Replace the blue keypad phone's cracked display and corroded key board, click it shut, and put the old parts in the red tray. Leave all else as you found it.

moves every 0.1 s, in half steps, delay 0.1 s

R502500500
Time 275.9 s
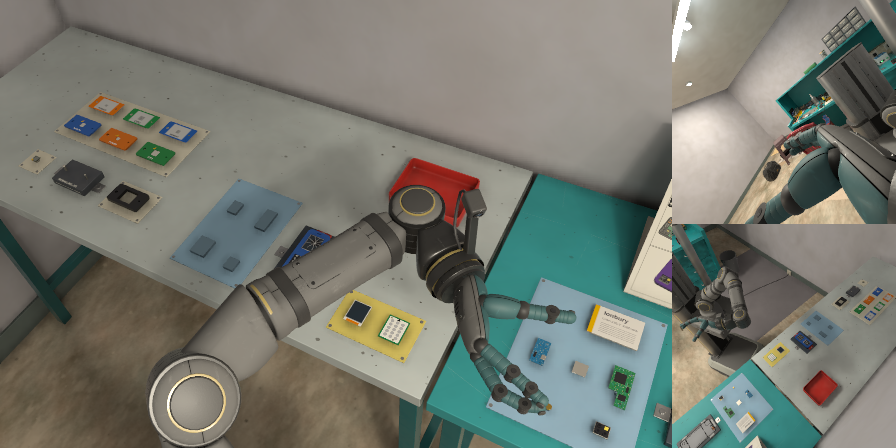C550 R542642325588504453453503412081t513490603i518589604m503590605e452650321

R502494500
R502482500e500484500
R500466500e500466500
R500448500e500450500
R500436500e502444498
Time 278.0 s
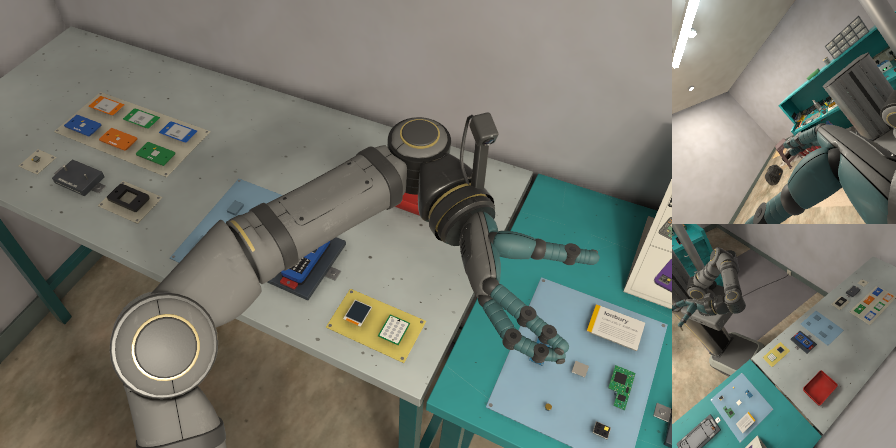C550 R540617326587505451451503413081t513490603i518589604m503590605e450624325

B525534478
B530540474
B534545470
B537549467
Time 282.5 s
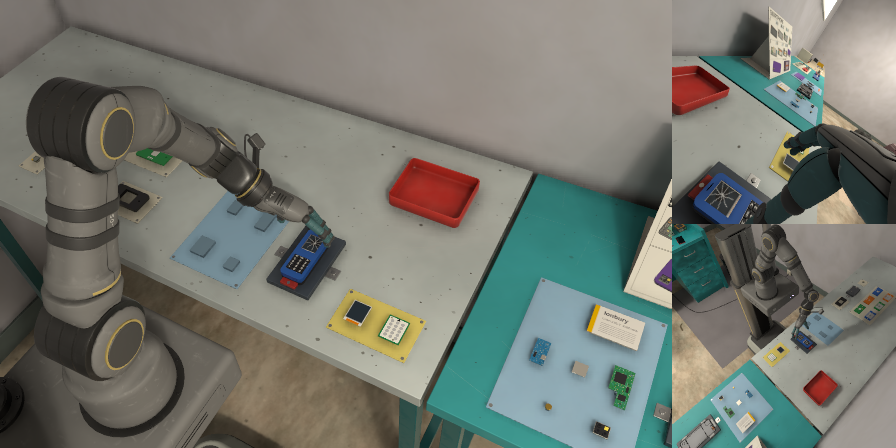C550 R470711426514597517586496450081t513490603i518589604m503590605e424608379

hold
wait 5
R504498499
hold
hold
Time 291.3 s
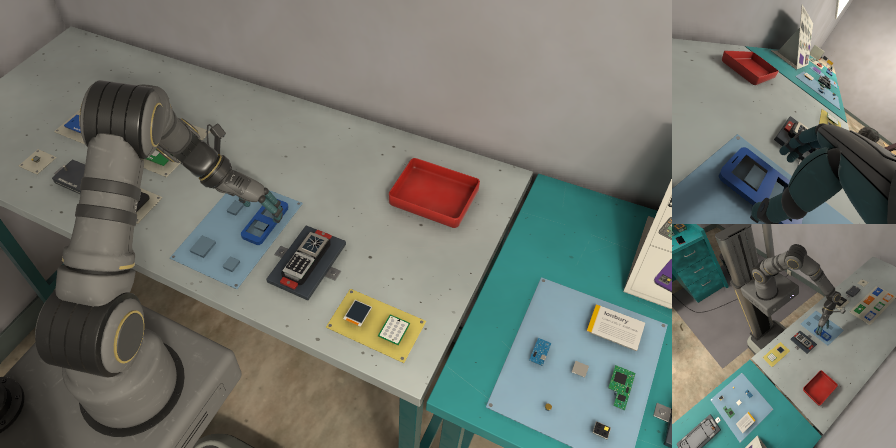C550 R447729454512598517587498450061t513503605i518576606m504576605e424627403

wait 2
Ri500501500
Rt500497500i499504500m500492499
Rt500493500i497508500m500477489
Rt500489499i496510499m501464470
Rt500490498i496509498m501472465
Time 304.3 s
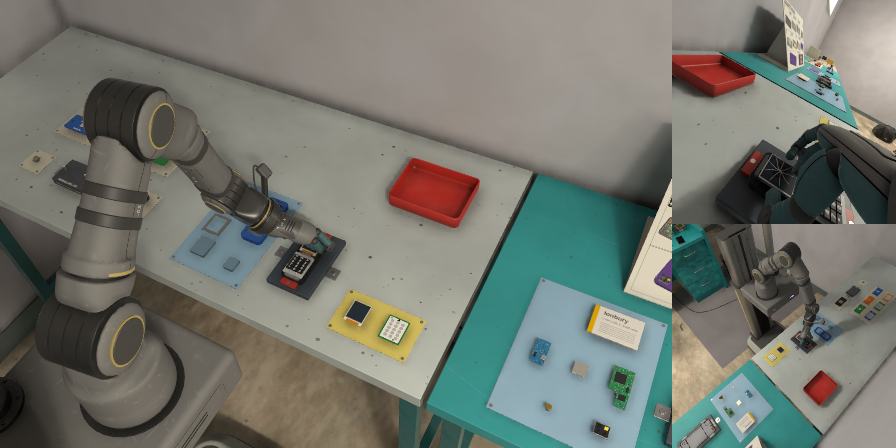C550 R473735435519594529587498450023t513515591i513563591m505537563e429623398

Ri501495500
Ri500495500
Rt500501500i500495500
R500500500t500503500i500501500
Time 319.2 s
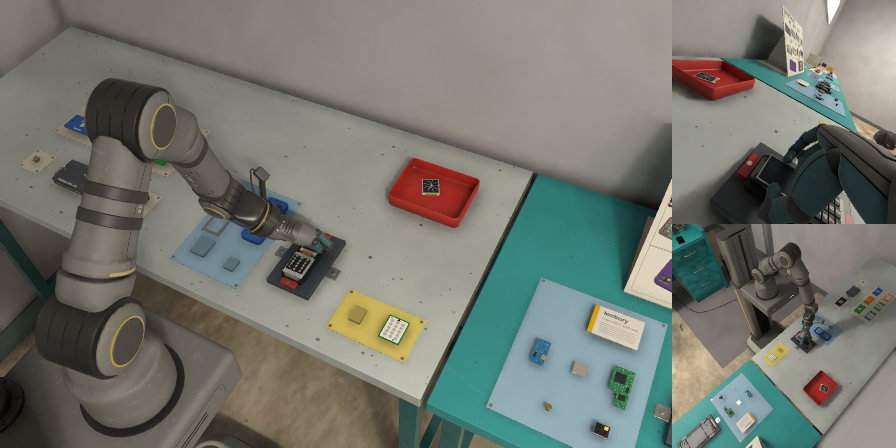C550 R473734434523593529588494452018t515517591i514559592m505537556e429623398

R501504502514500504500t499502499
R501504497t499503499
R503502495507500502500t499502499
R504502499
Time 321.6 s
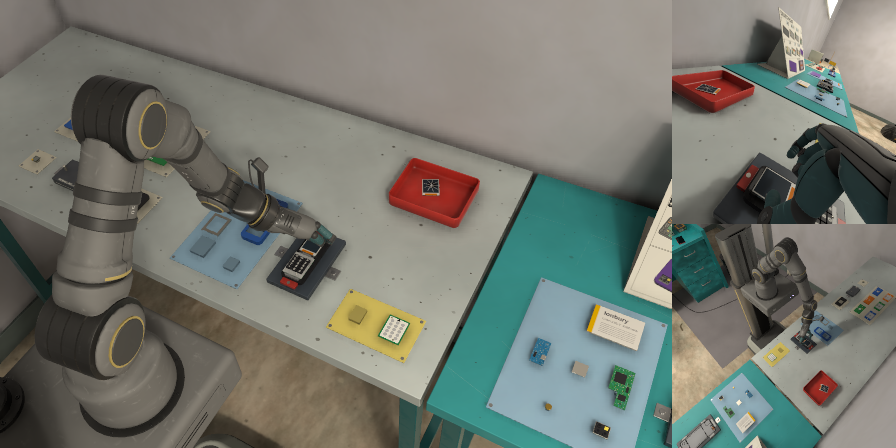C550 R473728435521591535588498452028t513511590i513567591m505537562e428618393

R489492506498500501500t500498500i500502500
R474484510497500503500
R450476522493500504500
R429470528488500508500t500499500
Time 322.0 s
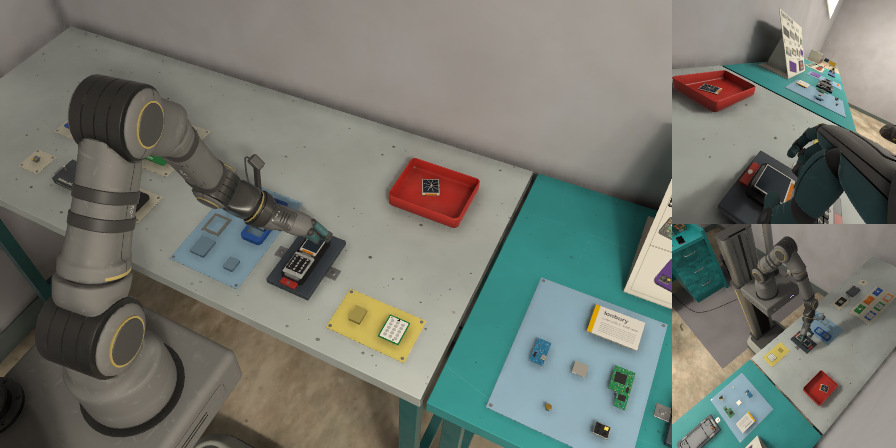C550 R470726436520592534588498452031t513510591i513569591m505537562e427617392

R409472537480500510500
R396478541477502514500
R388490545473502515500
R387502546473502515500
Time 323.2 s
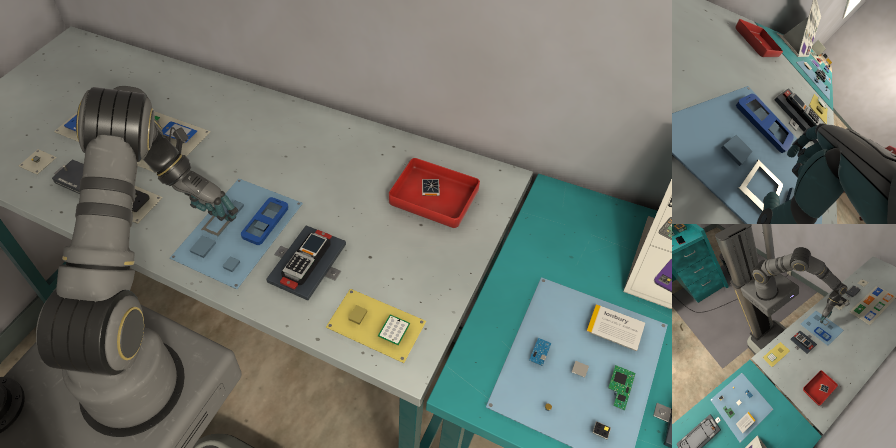C550 R424733453502600499587498451031t513509591i513569591m505537562e418635409

R500502500
R502500499500500500500
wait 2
R501508497
R501518497
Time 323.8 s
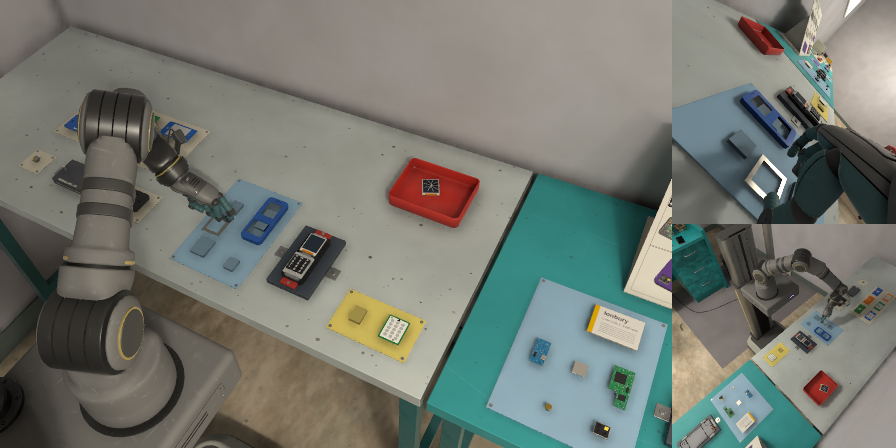C550 R423734454502600499587498451031t513509591i513569591m505537562e418636409

R501526497498498501500
R502528499
R502524499
R502518499t500502500i500497501
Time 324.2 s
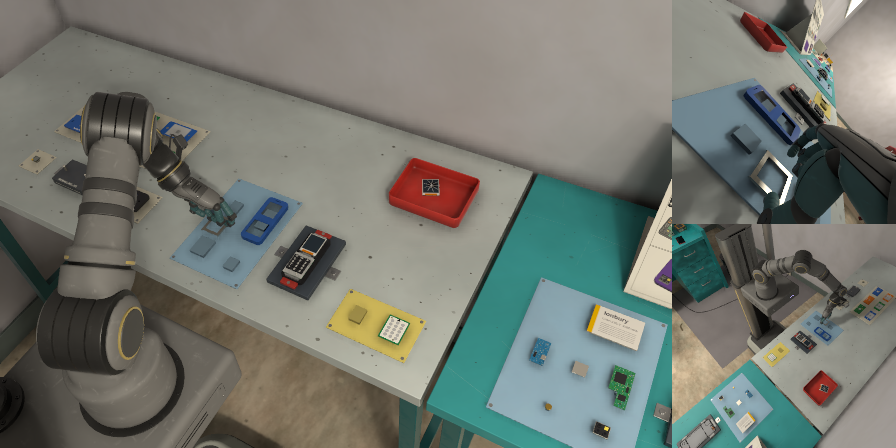C550 R423738453502600498587498451031t513509591i513569591m505537562e418639411

R502510499t501505500i500495501
Ri500495500
R502502499t501505500i501495500
Ri500495500
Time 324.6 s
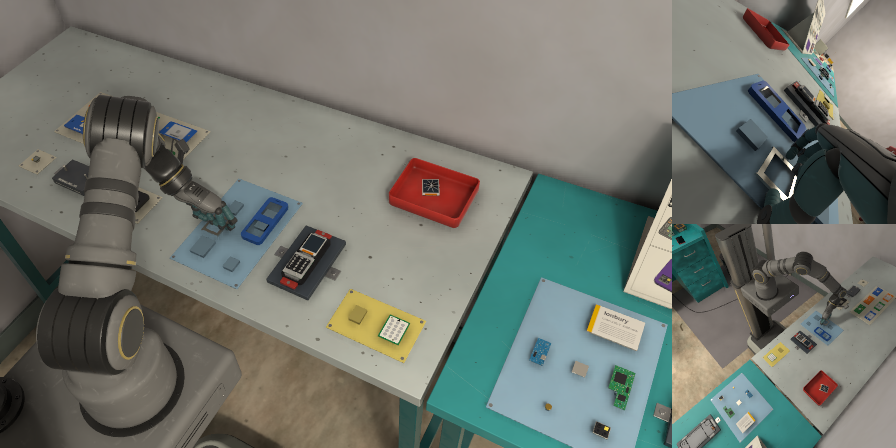C550 R423740453502600498587497452025t513514591i513564592m505537562e418640411

Ri501495500
Rt499499499i500499499
Rt500502499i501497498m500500499
Rm500500497
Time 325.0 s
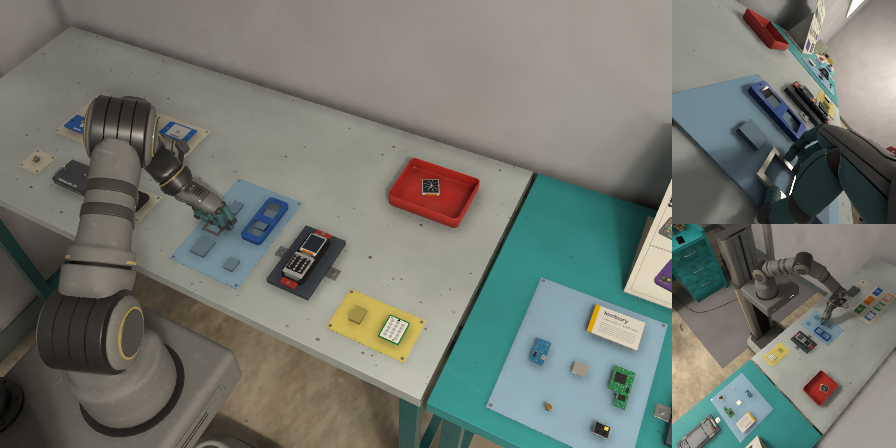C550 R423740453502600498587497452023t513514590i514562591m505537562e418640411

Rt500503500i500497500
Ri500496499m500500497
R502498499m500500497
R502496499
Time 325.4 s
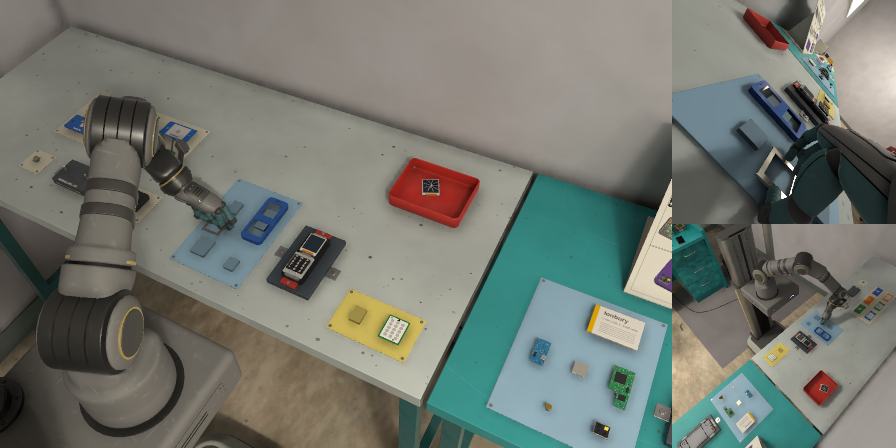C550 R423740453502600498587498452022t513515591i514562591m505537558e418639411

R502488499
R502480499
R502474499t501505499i501494499m500500499
R502472499
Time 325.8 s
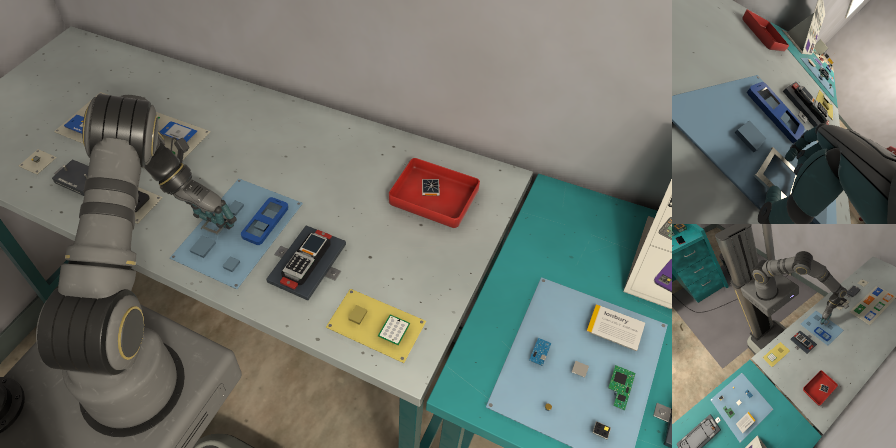C550 R423738453502600498587498452022t513515591i514562591m505537557e418638411

R502478499t500507498i501493498m500500498
R502486499
hold
Rt500507498i501492498m500501498
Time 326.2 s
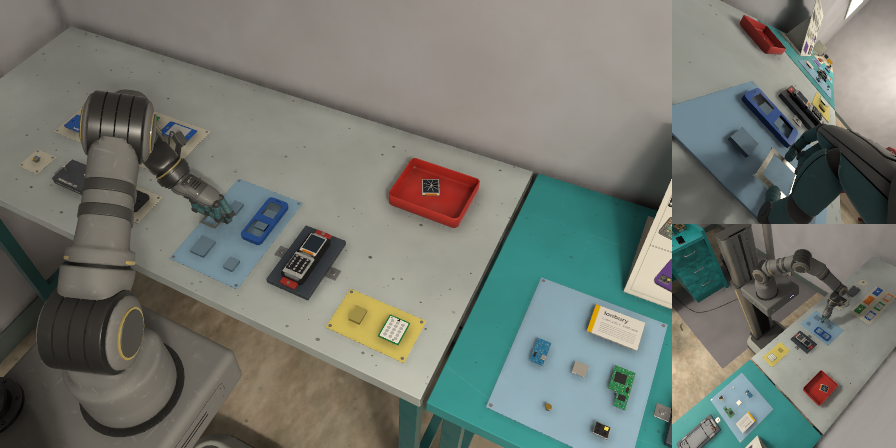C550 R423735453502600498587498452022t514515591i514562592m505537555e418636410

hold
hold
R511490494
R526480490
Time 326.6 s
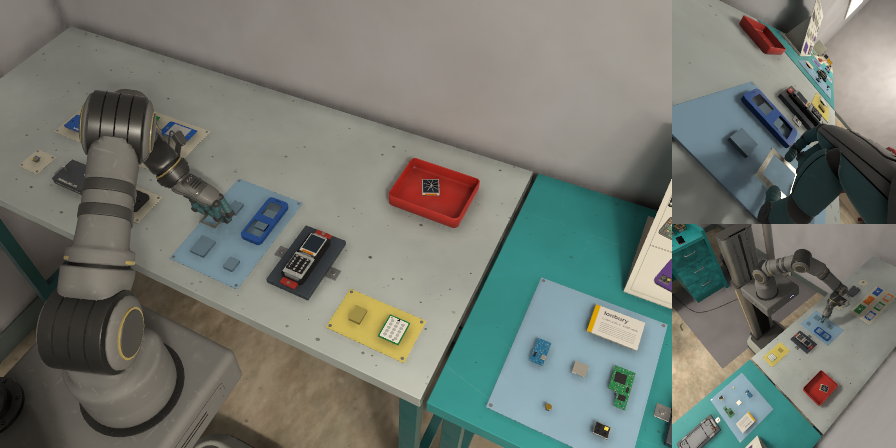C550 R423735453502600498587497452022t514515591i514562592m505538553e418636409

R550466480502500499500
R573456471
R595456462504502499500
R608462456
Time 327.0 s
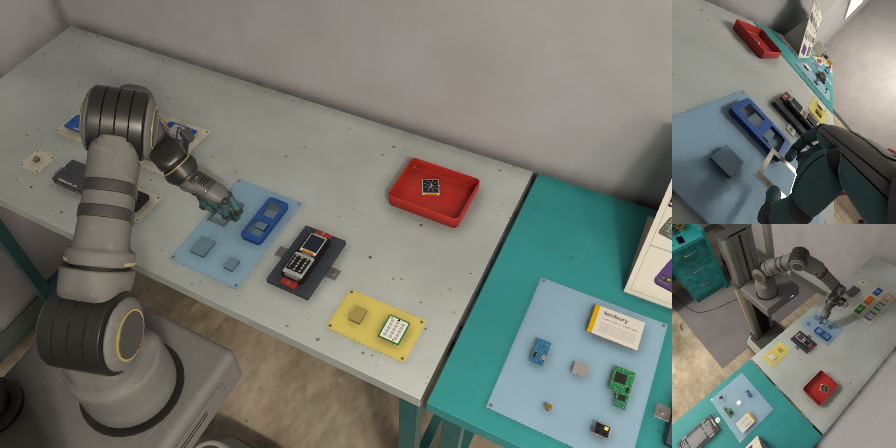C550 R432729450502600499587498452022t514515591i514562592m505538553e423628404

R615472453504502501500
R617480453
R617490453504500499500
R613498454504500499500
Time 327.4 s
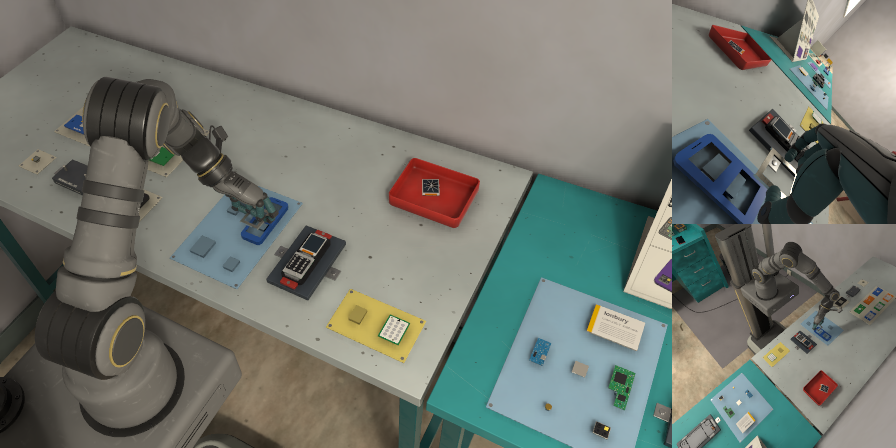C550 R451725442502600502587499451022t514515591i514562592m505538553e430622396

R602510458504500499500
R589518464
R567528473
R545534482502500499500e513514508
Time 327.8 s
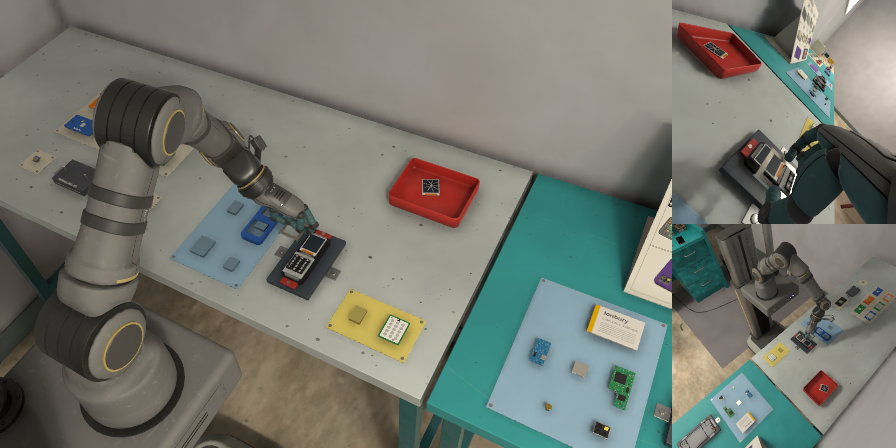C550 R468726436502600504587500451022t514515591i514562592m505538553e435621393

R524534490
R511526494
R504516499
hold
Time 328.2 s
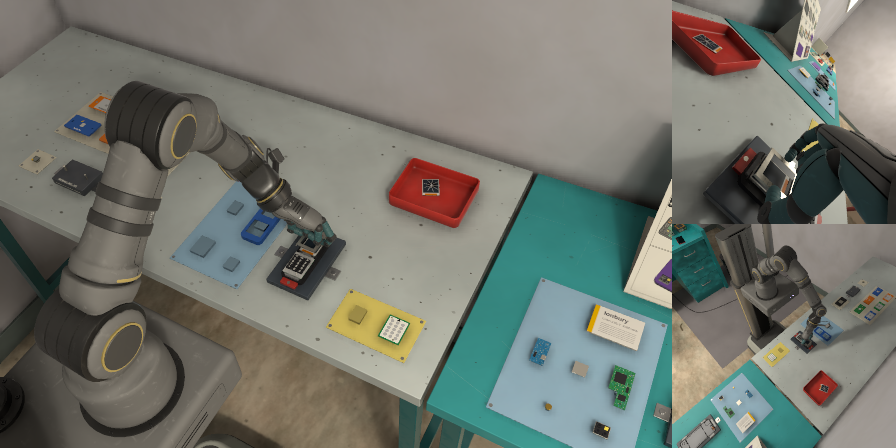C550 R473732434502600504587500451022t514515591i514562592m505538553e436624395

hold
hold
R500504500499502498500
R501508502498502494500
R501512502
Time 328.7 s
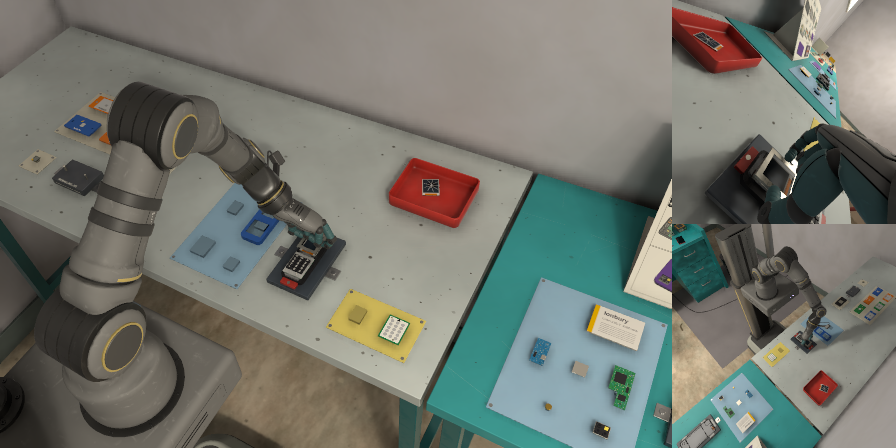C550 R473733434503600504587499450022t514515591i514562592m505538553e436624396

R501512502
hold
Rt500505499i501494498
Rt500502499i500498499
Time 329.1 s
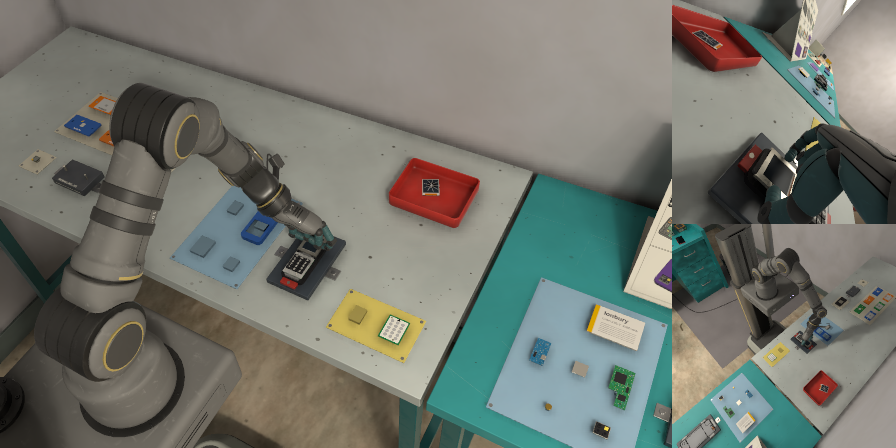C550 R473734434505600504587497450022t514515591i514562592m505538553e436626397

R500500500t500499500i500501500
Rt500498500
R500498500498500501500t500497500i500502500
R500496500497500503500t500497500i500503500
R499494498495500504500t500499500i500503500m500500501
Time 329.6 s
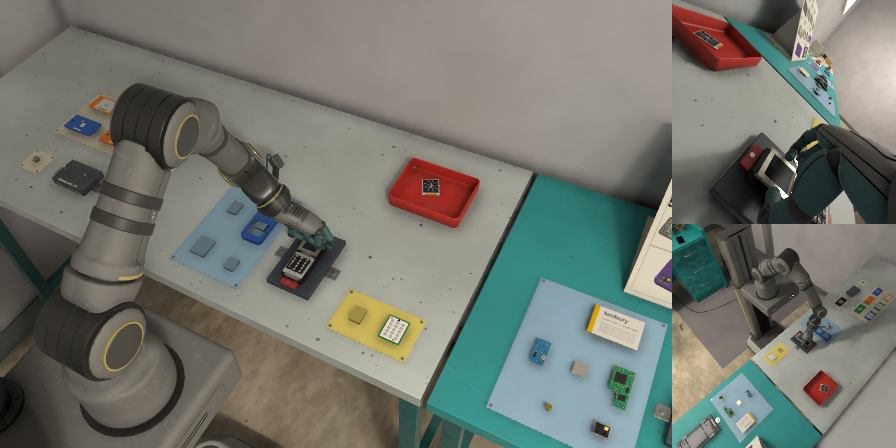C550 R472734434505600503587497450025t513513591i513564592m505538553e436626397

R499494498495500506500m500499504
R499494498494498506500m500498506
Rm500499506
Rm500500505
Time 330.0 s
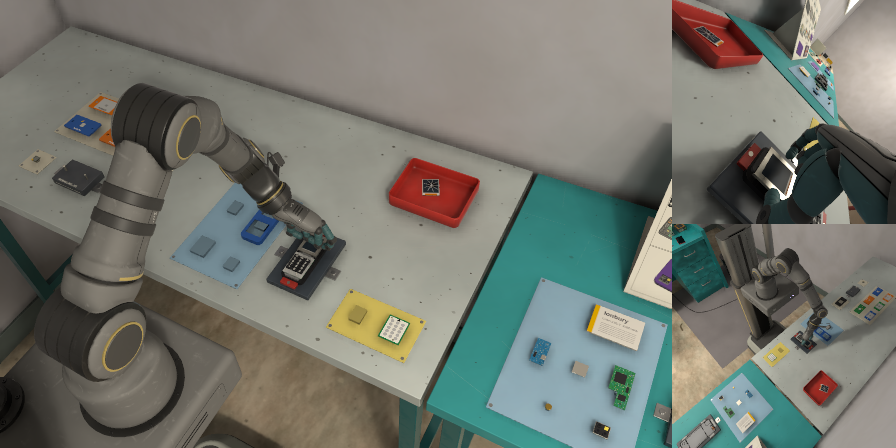C550 R472733434502600500587498451026t513512591i513566592m505536558e437626397

hold
Rt500503500i500497500m500500502
Rt500505500i500494500
Rm500500501
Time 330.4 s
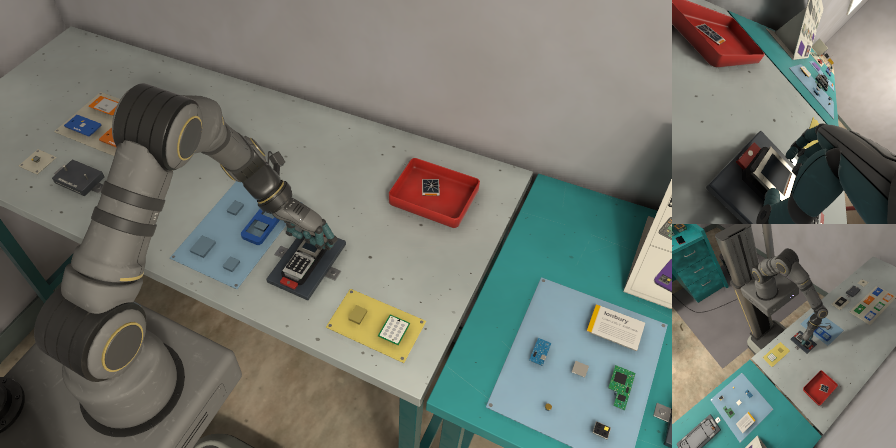C550 R472733434501600499587498451024t513514591i513564592m505536562e437626397

Ri500496500
hold
Rt500502500
hold
Rt500499499i500498499
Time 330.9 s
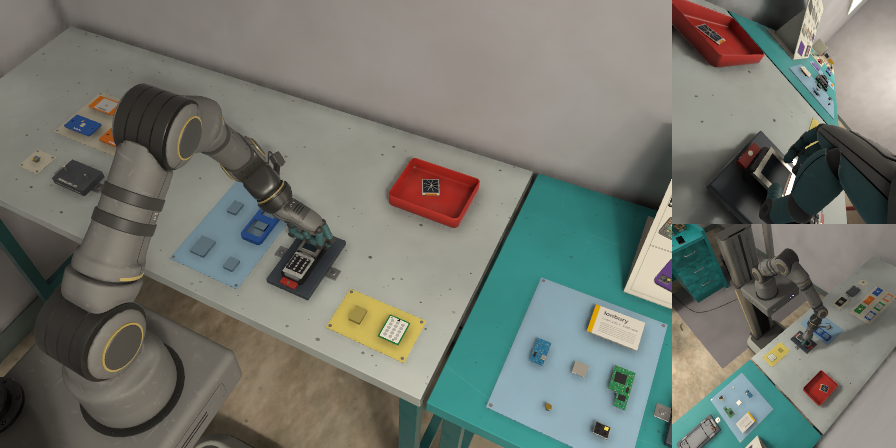C550 R472733434501600499587498451017t513519591i514559592m505536562e437626397

Rt501502499i501496498m500500499
Rt501500500i500499500m500501500
Rt500503500i500498500m500500499
Rt500501500i500502500m500500501
Ri500502500
hold
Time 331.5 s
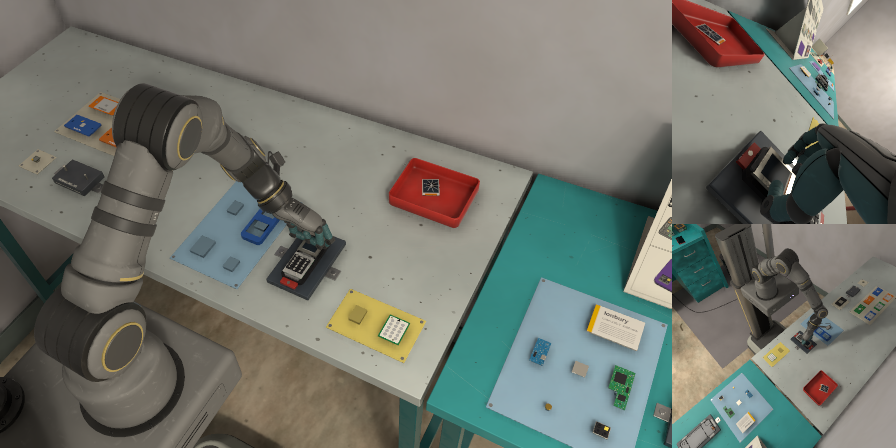C550 R472733434501600499587498451014t514521590i514558591m505536563e437626397

hold
R502504499
R501508497
R501512497
R502514499
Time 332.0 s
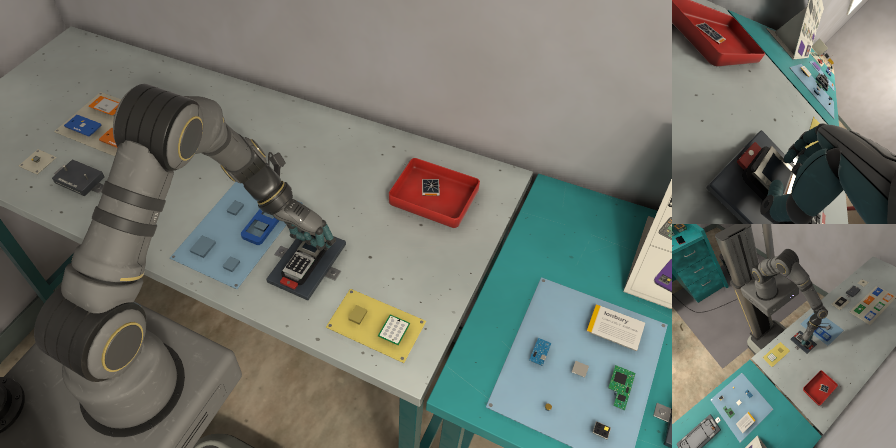C550 R472734434501600499587498451015t514520590i514559591m505537563e437626397

R500516500
R500522500
R500526500t500499501
R502528499t500500501
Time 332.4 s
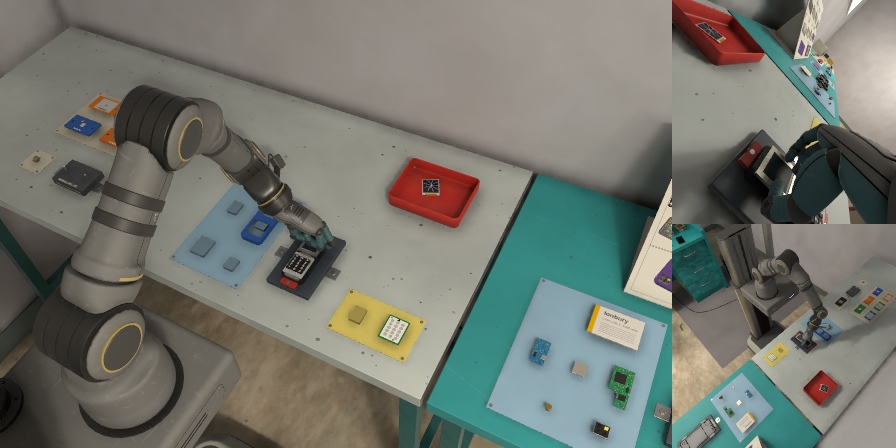C550 R472735434502600500587498451015t514521589i514560590m505537563e437627398

R502528499t500504501i500496501m500500498
R502524499499500503500t501508499i501491499m500500497
R502514499t502514497i502486496
R501500497t502514497m500500497
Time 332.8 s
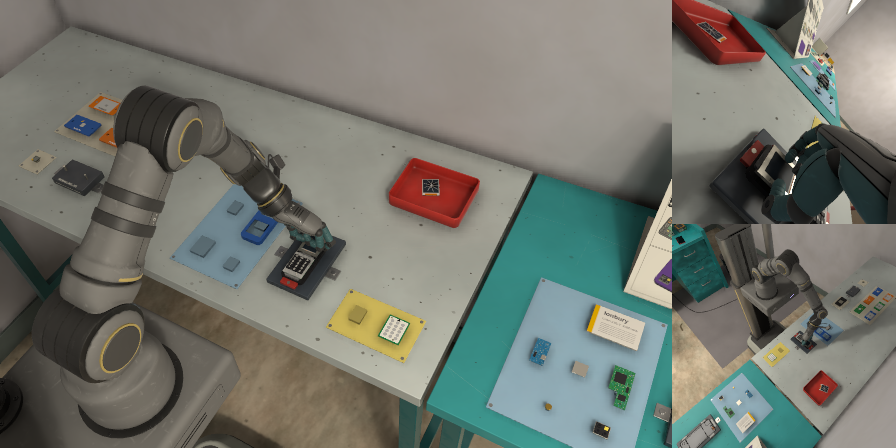C550 R472735434501600500587499451009t513523587i515553588m505537560e437627398

R505490496t502510499i501494499m500500497
R505482496t500490504i498510505m500500502
R502482499t499487505m500500504
hold
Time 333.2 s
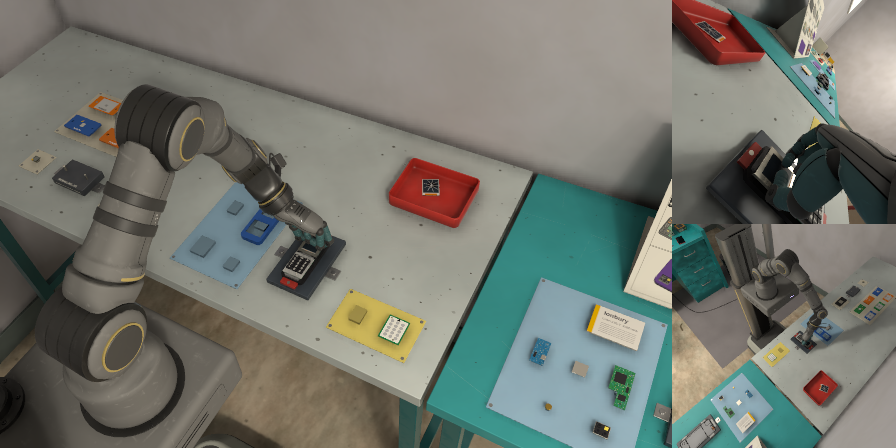C550 R472733434501600499587499451010t514524589i515555591m505536561e437626397

hold
hold
R500484500502500499500i500501500
R499468496505500496500t500497500i500503500
R493456483516500491500t499492500i499508500
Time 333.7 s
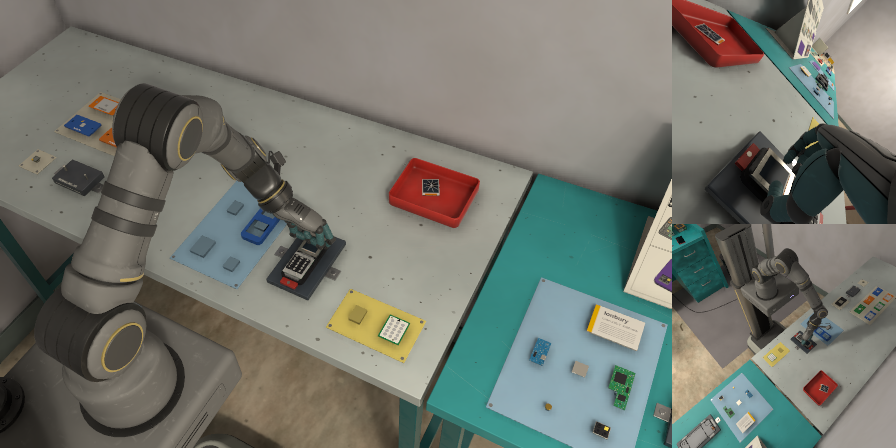C550 R472732434501600500587499451015t514520591i514559591m505537562e436624395

R483458467526500483500t498490500i499510500
R475472453536500480500t499492500i499508500
R471490446536500480500
R473508454531500484500
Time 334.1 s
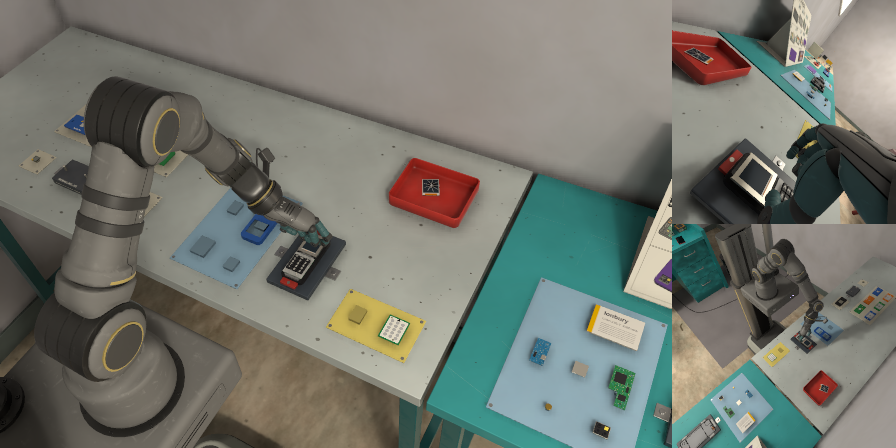C550 R470725429511598516587498451030t512510591i513569591m505537562e430615388

R478516465522500489500
R489514478
hold
hold
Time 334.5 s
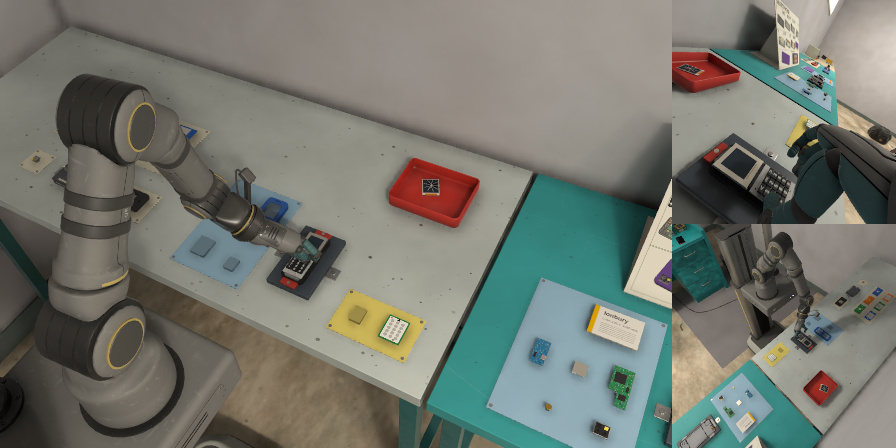C550 R466727424517595527587499451031t513509591i513569591m505537562e427614388

hold
hold
R500508500
R500518500
R502526499502502499500
